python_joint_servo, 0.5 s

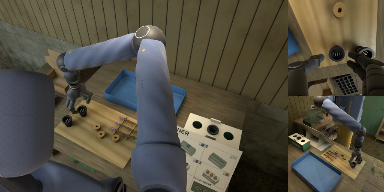R joints 101 -8 -115 87 -60 8 42, 701 292 99, 7 8 -99, -81 58 -1, 70, tips 0 -47 177, 15 45 178, -15 45 178. Torso joints 792. Base. Camera -39 -230 1068, 67 13 -74, 18 -98 -1
arm.servo_j([1.769, -0.135, -2.009, 1.521, -1.039, 0.136, 0.728])
arm.gripper.move(0.070)
arm.move_thumb(0.000, -0.047, 0.177)
arm.move_index(0.015, 0.045, 0.178)
arm.move_middle(-0.015, 0.045, 0.178)
torso.move(0.792)
base.move(0.000, 0.000, 0.000)

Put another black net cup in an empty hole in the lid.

arm.servo_j([1.740, -0.159, -2.029, 1.471, -1.051, 0.161, 0.703])
arm.move_index(0.015, 0.045, 0.179)
